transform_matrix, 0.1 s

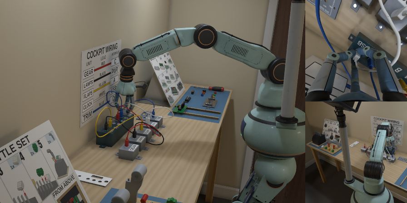R 636 211 82, 4 -15 -99, -6 99 -15, 9, tips 0 -9 144, 14 3 145, -14 2 146. Base. Camera 82 1816 636, 24 -93 -29, -96 -28 7
matrix: -0.997 -0.064 0.044 0.636 -0.070 0.986 -0.149 0.211 -0.034 -0.151 -0.988 0.082; gripper: 0.009; thumb: 0.000 -0.009 0.144; index: 0.014 0.003 0.145; middle: -0.014 0.002 0.146
base: 0.000 0.000 0.000

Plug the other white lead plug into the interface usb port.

matrix: -0.997 -0.065 0.039 0.635 -0.070 0.986 -0.151 0.211 -0.029 -0.153 -0.988 0.073; gripper: 0.000; thumb: 0.000 -0.002 0.141; index: -0.004 -0.002 0.136; middle: 0.004 -0.002 0.137
